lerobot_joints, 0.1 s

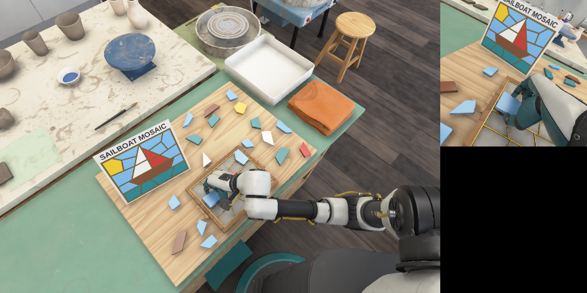R joints -12 17 118 1 -67 51, 405 -313 61, 19 23 -96, 81 -59 2, 24, tips 15 19 124, 15 71 126, 6 45 63, -10 42 56, -22 42 51. Torso joints 460. Base. Camera 330 -31 924, 8 -48 -87, -99 -13 -1
{"j1.pos": -12.1, "j2.pos": 17.1, "j3.pos": 117.8, "j4.pos": 0.5, "j5.pos": -66.6, "j6.pos": 51.2, "grip.pos": 25, "thumb_x.pos": 15.2, "thumb_y.pos": 18.8, "thumb_z.pos": 124.3, "index_x.pos": 15.3, "index_y.pos": 71.1, "index_z.pos": 125.8, "middle_x.pos": 6.3, "middle_y.pos": 45.1, "middle_z.pos": 62.5, "ring_x.pos": -9.7, "ring_y.pos": 42.0, "ring_z.pos": 55.9, "little_x.pos": -21.9, "little_y.pos": 42.1, "little_z.pos": 50.9, "t1.pos": 460.2, "forward.pos": 0.0, "left.pos": 0.0, "turn_left.pos": 0.0}

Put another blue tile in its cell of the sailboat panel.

{"j1.pos": -12.2, "j2.pos": 17.0, "j3.pos": 117.1, "j4.pos": 0.5, "j5.pos": -65.8, "j6.pos": 51.3, "grip.pos": 10, "thumb_x.pos": 16.2, "thumb_y.pos": 33.3, "thumb_z.pos": 121.7, "index_x.pos": 17.1, "index_y.pos": 55.7, "index_z.pos": 122.4, "middle_x.pos": 6.3, "middle_y.pos": 45.1, "middle_z.pos": 62.4, "ring_x.pos": -9.9, "ring_y.pos": 41.8, "ring_z.pos": 56.2, "little_x.pos": -21.4, "little_y.pos": 41.8, "little_z.pos": 51.1, "t1.pos": 460.2, "forward.pos": -0.1, "left.pos": 0.1, "turn_left.pos": 0.0}
